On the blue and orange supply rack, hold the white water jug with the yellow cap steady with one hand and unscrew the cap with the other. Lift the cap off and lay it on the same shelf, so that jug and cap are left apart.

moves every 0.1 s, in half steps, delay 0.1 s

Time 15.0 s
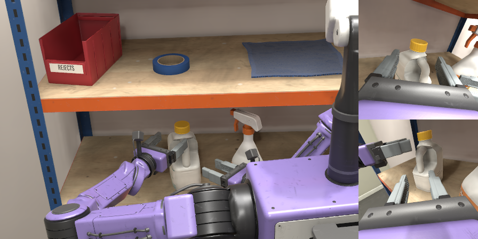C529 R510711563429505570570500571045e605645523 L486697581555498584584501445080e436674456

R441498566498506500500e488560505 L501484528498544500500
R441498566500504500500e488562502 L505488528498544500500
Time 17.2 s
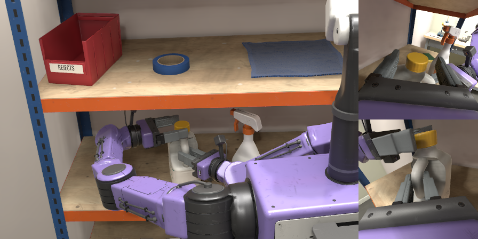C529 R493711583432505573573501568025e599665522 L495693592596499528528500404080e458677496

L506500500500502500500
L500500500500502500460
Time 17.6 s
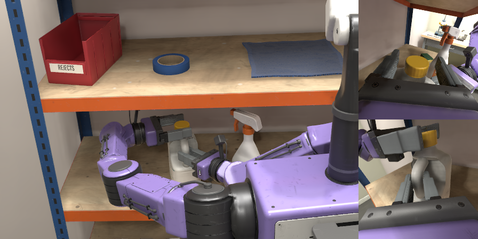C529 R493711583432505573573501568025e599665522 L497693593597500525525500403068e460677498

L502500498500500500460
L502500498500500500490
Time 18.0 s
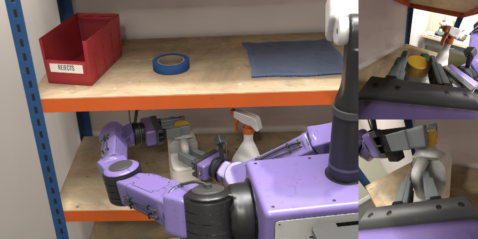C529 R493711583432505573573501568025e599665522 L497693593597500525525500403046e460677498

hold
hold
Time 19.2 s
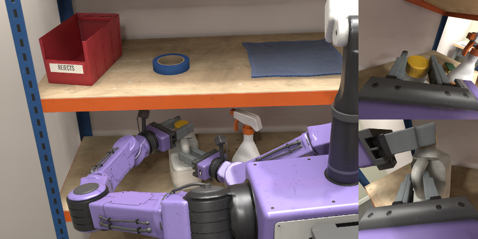C529 R493711583432505573573501568025e600665522 L496693595570499571571500430046e443677477

L496498502500442500500
R496500498500498498504 L496500498500458500500
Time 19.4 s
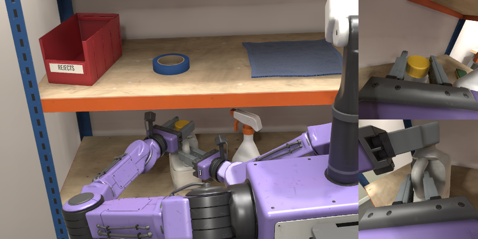C529 R493711583432505573574501568025e600665522 L495693596554499584584500446046e441679471

L498500498500470500500
L496502498500476500500
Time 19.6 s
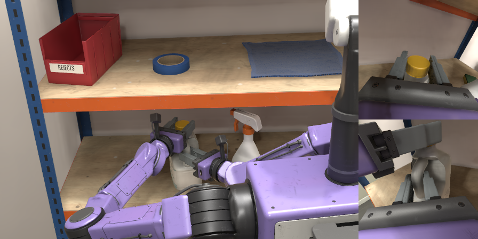C529 R494711583432505573574501568025e600665522 L495693596543500590590500457046e443687468

L496504498498478502500e518544489
L494502498500478500500e508518494
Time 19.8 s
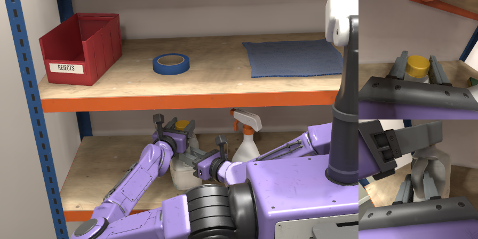C529 R494711583432505573574501568025e600665522 L495692596537500593593500463046e445693466

L494500498500478500500
L494500498500472500500e508512502
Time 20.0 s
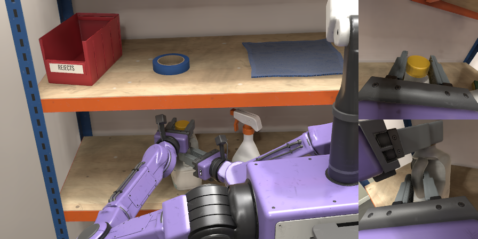C529 R493711583432505573573501568025e600665522 L494692596530500595595500470046e447696466

L494502498500462500500e516520509
L494500498500458502500e515516517
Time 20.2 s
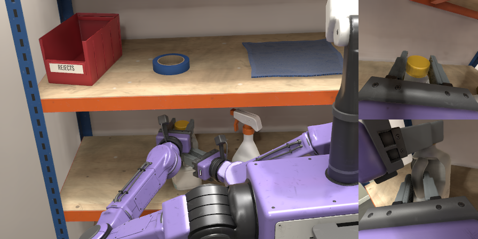C529 R493711583432505573573501568025e600665522 L494692596522499597597500478046e447697466

L496500498500462502500e511506520
L496500498500472500518
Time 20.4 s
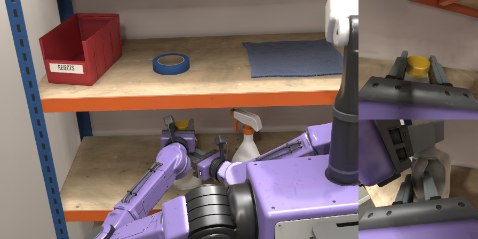C529 R493711583432505573573501568025e600665522 L493692596509499600600500491046e449699467

hold
hold
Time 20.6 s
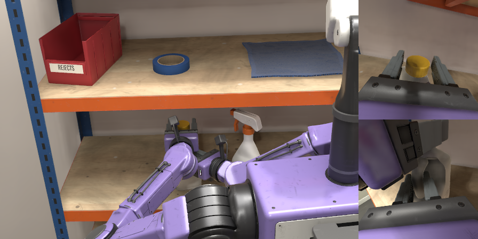C529 R493711583432506573573501568025e600665522 L493692596501499600600500499064e450700469

hold
R498500498 L504500500500510500500e486478499
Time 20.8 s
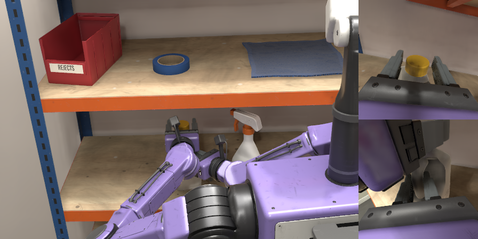C529 R493711583432506573573501568025e600665522 L493692596500499600600500500064e450700469

L506500500500526500500e470456493
L506500500500548502500
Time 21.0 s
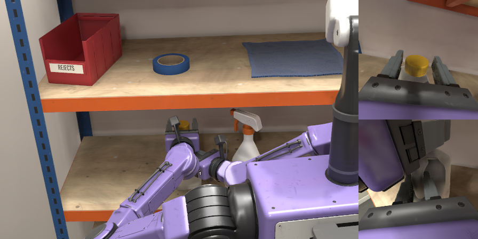C529 R493711583432506573573501568025e600665522 L493692596502499600600500498064e450699469

L508500498500570502500
L510500496500588500500
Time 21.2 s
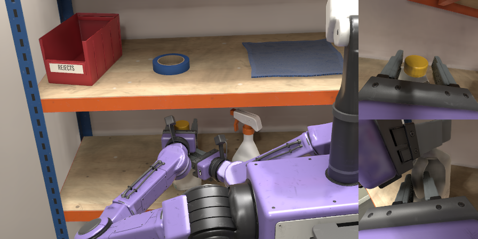C529 R493711583432506573573501568025e600665522 L494692596516499599599500484064e447695468

R498500500 L510502492498598500500
L510502490498600500500e504460554
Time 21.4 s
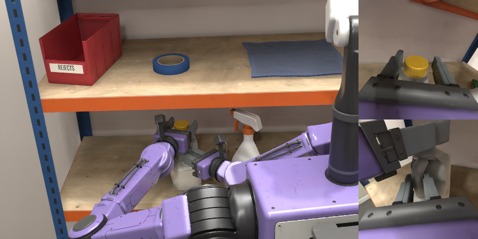C529 R493711583432506573573501568025e600665522 L495692596541499591591500459064e444691467

L509500486500600500500e521456585
L507498486500594500500e538454608
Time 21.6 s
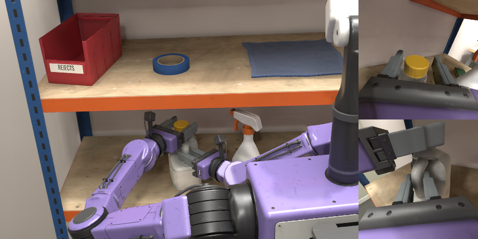C529 R493711583432506573573501568025e599665522 L496693596566500575575500434064e444688470

L504494488502584500500
L502494490502570502500
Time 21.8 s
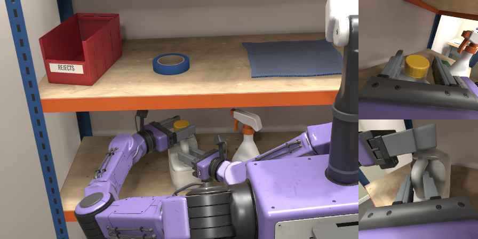C529 R493711583432506573573501568025e599665522 L497693594584499555555499416064e447685478

L502496492500554502500
L502500492500538502460
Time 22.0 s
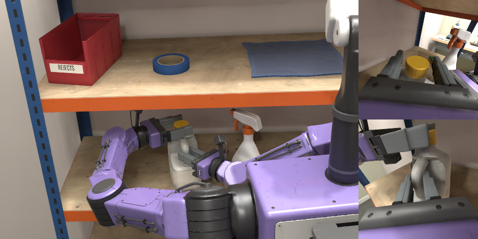C529 R493711583432506573573501568025e599665522 L497692594593499537537500407064e452683488

L502502494500522500460
L502502498500510500460
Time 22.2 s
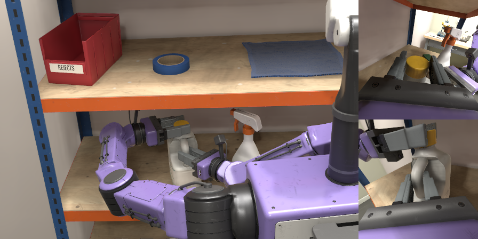C529 R493711583432505573573501568025e599665522 L497692593596500527527500404046e458681495

L502502498500502500490
L502502498500500500490
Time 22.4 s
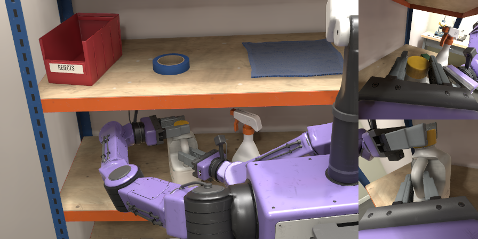C529 R493711583432505573573501568025e599665522 L497692593597500525525500403046e461681498

L502502498500500500490
hold
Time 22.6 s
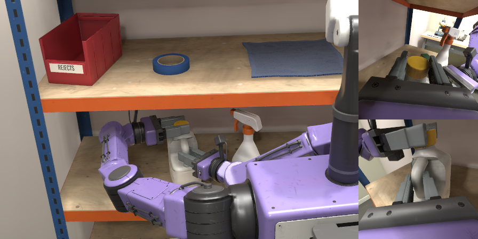C529 R493711583432505573573501568025e599665522 L497692593597500525525500403046e461681498

hold
hold
